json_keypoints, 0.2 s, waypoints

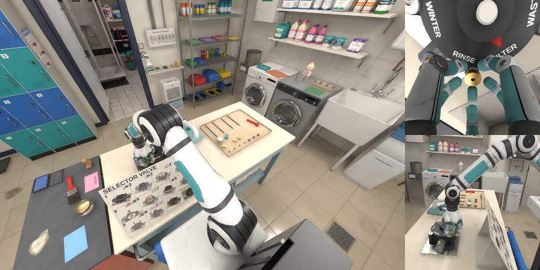R 653 145 101, 0 -1 -100, -100 0 0, 38, tips 0 -27 147, 26 -9 146, 16 22 146, -16 22 146, -26 -8 147. Base. Head -33 44. Camera 11 143 856, 59 -39 -70, -55 -83 0
{"arm": {"points": [652.0, 146.4, 221.3, 681.8, 145.2, 101.4, 623.4, 145.1, 101.1], "thumb": [0.0, -26.9, 146.8], "index": [26.2, -8.8, 146.5], "middle": [16.4, 22.3, 146.4], "ring": [-16.1, 21.8, 146.3], "little": [-25.7, -8.5, 146.6]}, "base": [0.0, 0.0, 0.000], "head": [-0.584, 0.776]}

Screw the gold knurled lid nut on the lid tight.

{"arm": {"points": [651.9, 145.5, 221.4, 676.7, 144.2, 101.5, 628.1, 144.3, 101.3], "thumb": [0.0, -20.5, 146.8], "index": [22.2, -6.8, 146.5], "middle": [13.4, 18.3, 146.4], "ring": [-13.1, 18.8, 146.3], "little": [-20.7, -6.5, 146.6]}, "base": [-0.1, -0.2, 0.000]}
